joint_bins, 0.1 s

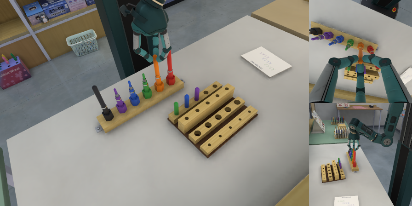R joints 17 0 123 -44 -112 -114, 324 -150 170, 0 0 -100, 24 97 0, 13, tips 0 -15 152, 13 7 152, -12 7 152. Torso joints 817. Camera 746 -411 546, -56 31 -77, 59 80 -11

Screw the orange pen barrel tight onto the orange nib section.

131 122 135 142 147 102 28 128 128 128 128 128 128 128 128 128 128
